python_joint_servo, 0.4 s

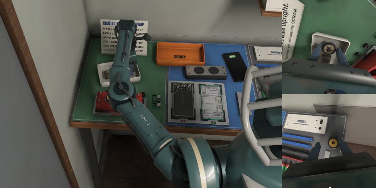R joints 122 89 -118 99 -90 58 3, 496 -487 68, 59 9 -81, 13 -99 -1, 58. L joints 92 30 -87 45 88 -94 -72, 624 307 34, 0 0 -100, -100 -5 0, 48. Torso joints 286. Base. Camera -308 417 1010, 62 -11 -77, -17 -98 0
right.servo_j([2.125, 1.548, -2.053, 1.730, -1.572, 1.007, 0.053])
right.gripper.move(0.058)
left.servo_j([1.605, 0.520, -1.511, 0.782, 1.540, -1.640, -1.259])
left.gripper.move(0.048)
torso.move(0.286)
base.move(0.000, 0.000, 0.000)

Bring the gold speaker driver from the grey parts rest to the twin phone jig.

right.servo_j([2.111, 1.554, -2.056, 1.706, -1.559, 0.990, 0.018])
